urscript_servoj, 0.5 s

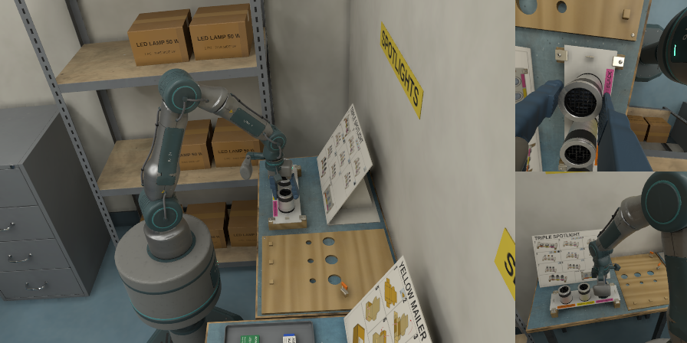R joints -21 15 124 0 41 -55, 424 147 93, 0 -1 -100, -97 25 0, 60. Torso joints 101. Base. Camera 389 -1159 1183, -2 80 -60, 99 -5 -10
servoj([-0.3590, 0.2679, 2.1625, -0.0086, 0.7163, -0.9563])
rq_move(86)
set_torso([0.101])
set_base([0.000, 0.000, 0.0000])

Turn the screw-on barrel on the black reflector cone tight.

servoj([-0.3857, 0.3215, 2.0799, -0.0099, 0.7413, 0.1853])
rq_move(102)
set_base([0.000, 0.000, -0.0001])
